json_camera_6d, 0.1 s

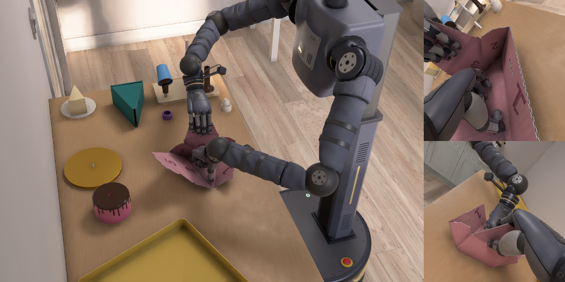R -20 -36 1867, 6 90 44, 22 41 -88, 0, tips 15 42 124, 22 53 125, 4 55 126, -12 56 121, -28 58 110. L -16 104 1867, -13 76 64, 24 65 -72, 31, tips 15 -16 107, 16 -79 108, 6 -44 74, -10 -40 66, -21 -39 59. Base. Camera 2167, 0 -75 -66
{"right": {"position": [-0.020, -0.036, 1.867], "rotation": [0.972, -0.154, 0.175, 0.224, 0.414, -0.882], "gripper": 0.000, "thumb": [0.015, 0.042, 0.124], "index": [0.022, 0.053, 0.125], "middle": [0.004, 0.055, 0.126], "ring": [-0.012, 0.056, 0.121], "little": [-0.028, 0.058, 0.110]}, "left": {"position": [-0.016, 0.104, 1.867], "rotation": [0.961, -0.063, 0.269, 0.245, 0.646, -0.723], "gripper": 0.031, "thumb": [0.015, -0.016, 0.107], "index": [0.016, -0.079, 0.108], "middle": [0.006, -0.044, 0.074], "ring": [-0.010, -0.040, 0.066], "little": [-0.021, -0.039, 0.059]}, "base": [0.000, 0.000, 0.000]}

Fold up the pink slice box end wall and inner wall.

{"right": {"position": [-0.022, -0.031, 1.873], "rotation": [0.972, -0.156, 0.174, 0.224, 0.414, -0.882], "gripper": 0.000, "thumb": [0.014, 0.046, 0.119], "index": [0.020, 0.045, 0.121], "middle": [0.004, 0.053, 0.125], "ring": [-0.013, 0.054, 0.121], "little": [-0.026, 0.056, 0.109]}, "left": {"position": [-0.014, 0.113, 1.872], "rotation": [0.963, -0.068, 0.262, 0.244, 0.630, -0.737], "gripper": 0.033, "thumb": [0.015, -0.016, 0.107], "index": [0.015, -0.084, 0.111], "middle": [0.006, -0.044, 0.074], "ring": [-0.010, -0.040, 0.066], "little": [-0.021, -0.039, 0.060]}, "base": [0.000, 0.000, 0.000]}
